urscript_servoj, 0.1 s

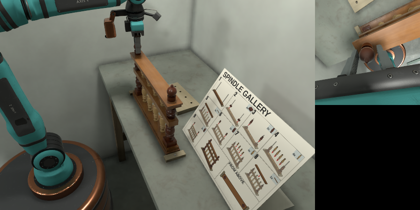R joints -14 -12 101 0 91 -165, 515 113 262, 0 0 -100, -1 -100 0, 42. Camera 413 -864 718, 15 78 -61, 98 -19 0
servoj([-0.2438, -0.2138, 1.7635, 0.0007, 1.5883, -2.8876])
rq_move(157)

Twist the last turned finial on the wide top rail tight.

servoj([-0.2447, -0.2135, 1.7632, -0.0008, 1.5891, -2.8930])
